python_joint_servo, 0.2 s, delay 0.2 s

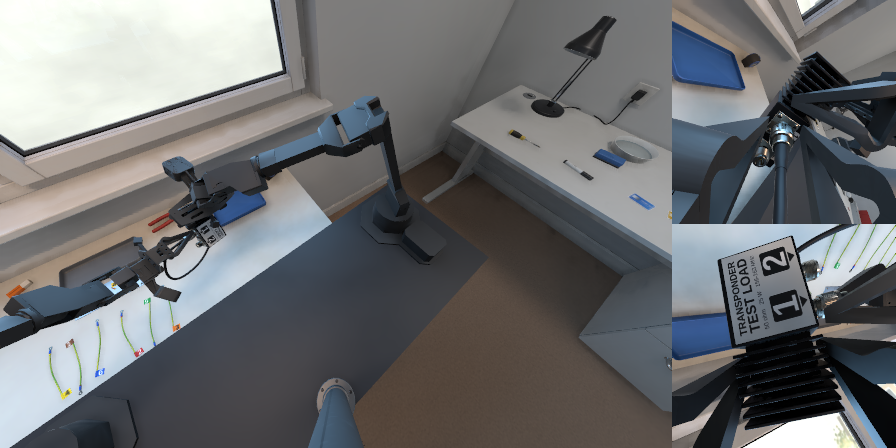R joints 65 21 83 -26 42 65, 354 25 247, 51 40 -76, -33 91 26, 60. L joints 47 7 132 141 40 73, 322 71 230, 31 -92 -26, -58 -39 71, 31. Camera -154 -44 752, 41 -34 -85, -64 -77 0
right.servo_j([1.140, 0.373, 1.451, -0.458, 0.725, 1.131])
right.gripper.move(0.060)
left.servo_j([0.817, 0.122, 2.312, 2.465, 0.698, 1.266])
left.gripper.move(0.031)

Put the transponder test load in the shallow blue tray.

right.gripper.move(0.050)
left.servo_j([0.818, 0.122, 2.312, 2.462, 0.692, 2.031])
